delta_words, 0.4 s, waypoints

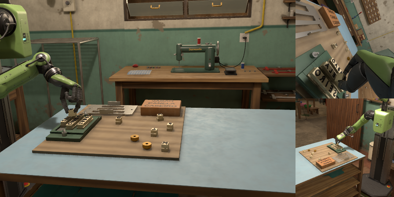R -293 321 1011, 8 87 -48, 99 -14 -9, 9, tips 15 28 125, 16 61 125, 6 44 71, -10 40 62. Base. Camera 407, -1 27 96, 100 3 0

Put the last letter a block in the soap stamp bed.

R left 1 near 1 tipaway 0 close 4t500502500i500497500m500500500r500500500 B500500443
